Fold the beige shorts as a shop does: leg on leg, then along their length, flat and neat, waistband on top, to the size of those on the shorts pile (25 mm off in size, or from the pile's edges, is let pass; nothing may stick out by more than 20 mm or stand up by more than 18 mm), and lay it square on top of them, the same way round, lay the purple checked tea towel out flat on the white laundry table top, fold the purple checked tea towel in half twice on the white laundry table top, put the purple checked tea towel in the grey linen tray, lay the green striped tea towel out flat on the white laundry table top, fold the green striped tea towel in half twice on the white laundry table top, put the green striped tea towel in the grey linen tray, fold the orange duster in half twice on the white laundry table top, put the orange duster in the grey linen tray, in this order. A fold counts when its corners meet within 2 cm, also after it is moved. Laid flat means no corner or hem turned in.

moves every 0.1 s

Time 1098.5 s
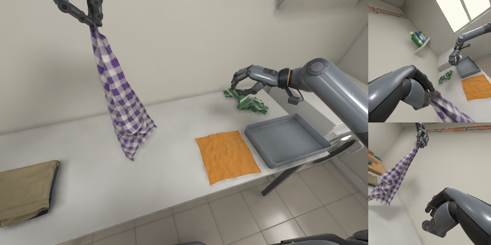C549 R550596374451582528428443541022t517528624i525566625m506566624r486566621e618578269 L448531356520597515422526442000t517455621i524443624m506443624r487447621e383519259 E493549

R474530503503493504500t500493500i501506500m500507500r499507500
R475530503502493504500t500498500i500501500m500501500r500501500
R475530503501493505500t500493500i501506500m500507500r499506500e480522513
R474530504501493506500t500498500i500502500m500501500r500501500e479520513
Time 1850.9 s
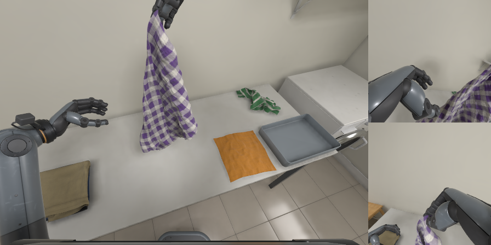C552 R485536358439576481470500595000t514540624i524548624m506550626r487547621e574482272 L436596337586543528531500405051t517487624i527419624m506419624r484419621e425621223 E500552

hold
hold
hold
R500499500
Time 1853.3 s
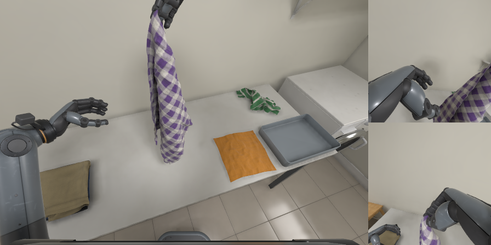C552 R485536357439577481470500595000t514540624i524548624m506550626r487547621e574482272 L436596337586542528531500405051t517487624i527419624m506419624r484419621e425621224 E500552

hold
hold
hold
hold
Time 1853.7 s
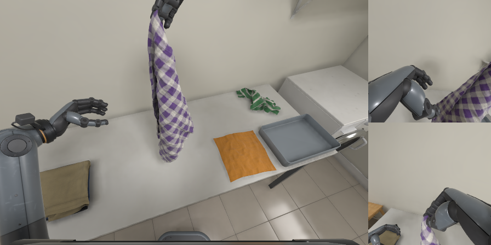C552 R485536357439577481470500595000t514540624i524548624m506550626r487547621e574482272 L436596337586542528531500405051t517487624i527419624m506419624r484419621e425621224 E500552

hold
hold
hold
hold
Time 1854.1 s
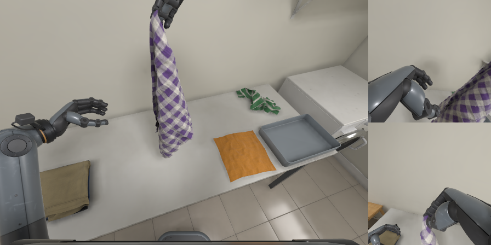C552 R485536357439577481470500595000t514540624i524548624m506550626r487547621e574482272 L436596337586542528531500405051t517487624i527419624m506419624r484419621e425621224 E500552

hold
hold
hold
hold
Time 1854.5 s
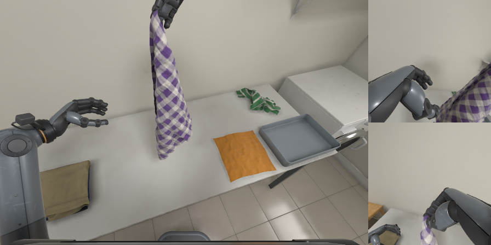C552 R485536357439577481470500595000t514540624i524548624m506550626r487547621e574482272 L436596337586542528531500405051t517487624i527419624m506419624r484419621e425621224 E500552

hold
hold
hold
hold
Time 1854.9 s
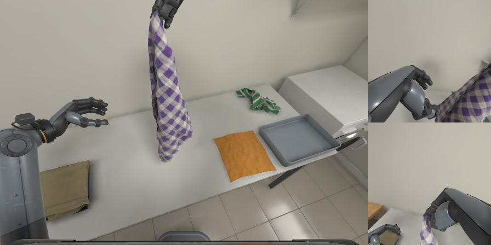C552 R485536357439577481470500595000t514540624i524548624m506550626r487547621e574482272 L436596337586542528531500405051t517487624i527419624m506419624r484419621e425621224 E500552

hold
hold
hold
hold
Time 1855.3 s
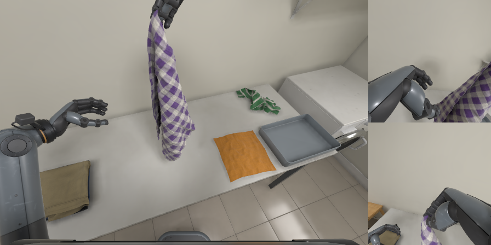C552 R485536357439577481470500595000t514540624i524548624m506550626r487547621e574482272 L436596337586542528531500405051t517487624i527419624m506419624r484419621e425621224 E500552

hold
hold
hold
hold
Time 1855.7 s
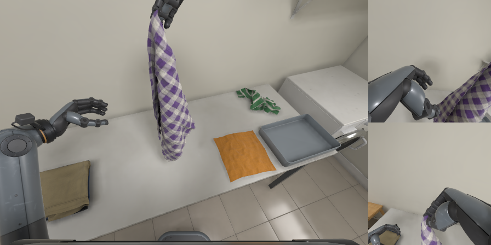C552 R485536357439577481470500595000t514540624i524548624m506550626r487547621e574482272 L436596337586542528531500405051t517487624i527419624m506419624r484419621e425621224 E500552

hold
hold
hold
hold
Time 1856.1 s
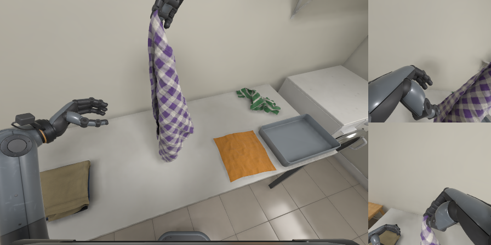C552 R485536357439577481470500595000t514540624i524548624m506550626r487547621e574482272 L436596337586542528531500405051t517487624i527419624m506419624r484419621e425621224 E500552

hold
hold
hold
hold
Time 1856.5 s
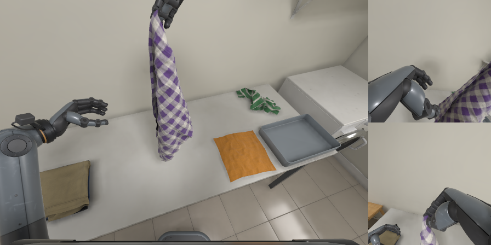C552 R485536357439577481470500595000t514540624i524548624m506550626r487547621e574482272 L436596337586542528531500405051t517487624i527419624m506419624r484419621e425621224 E500552

hold
hold
hold
hold
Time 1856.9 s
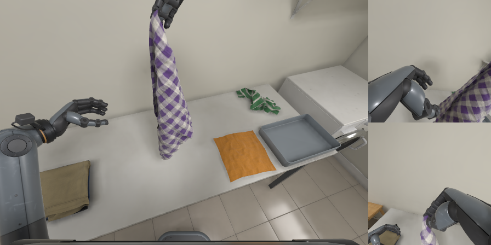C552 R485536357439577481470500595000t514540624i524548624m506550626r487547621e574482272 L436596337586542528531500405051t517487624i527419624m506419624r484419621e425621224 E500552

hold
hold
hold
hold
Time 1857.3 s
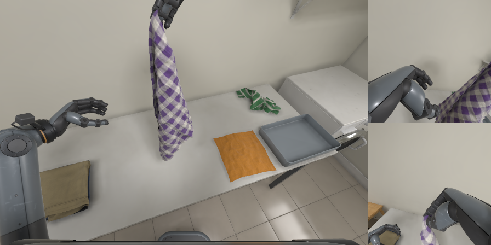C552 R485536357439577481470500595000t514540624i524548624m506550626r487547621e574482272 L436596337586542528531500405051t517487624i527419624m506419624r484419621e425621224 E500552

hold
hold
hold
hold
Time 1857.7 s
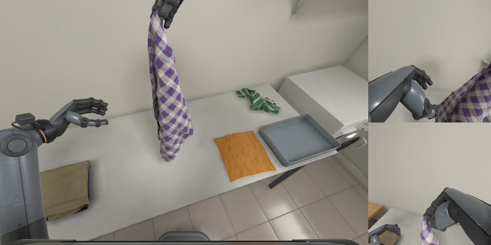C552 R485536357439577481470500595000t514540624i524548624m506550626r487547621e574482272 L436596337586542528531500405051t517487624i527419624m506419624r484419621e425621224 E500552

hold
hold
hold
hold
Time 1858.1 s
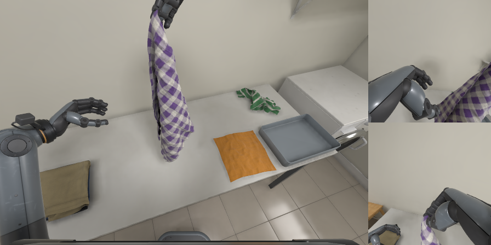C552 R485536357439577481470500595000t514540624i524548624m506550626r487547621e574482272 L436596337586542528531500405051t517487624i527419624m506419624r484419621e425621224 E500552

hold
hold
hold
hold
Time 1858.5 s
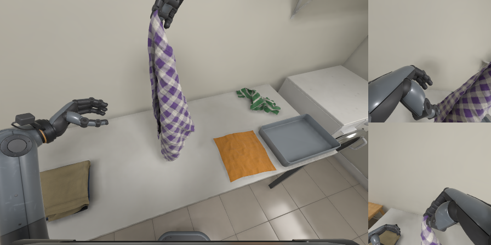C552 R485536357439577481470500595000t514540624i524548624m506550626r487547621e574482272 L436596337586542528531500405051t517487624i527419624m506419624r484419621e425621224 E500552

hold
hold
hold
hold
